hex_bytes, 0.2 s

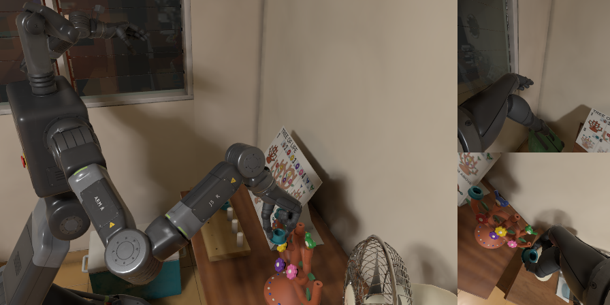R 129 648 760, -3 98 -22, 96 9 27, 16, tips 15 24 124, 15 64 126, 7 45 63, -10 43 56, -22 42 51. L -330 395 1534, 75 66 0, -28 32 -91, 96, tips 15 12 123, 21 -106 124, 4 -106 125, -13 -107 122, -28 -104 102. Base. Camera 971, 0 49 87, 100 -1 0

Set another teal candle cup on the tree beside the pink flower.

6F49C593F8238108B1FDF800800800800800800800800800800800800800800800800800800800800800000800800800800800800800800800800800800800800800800800800
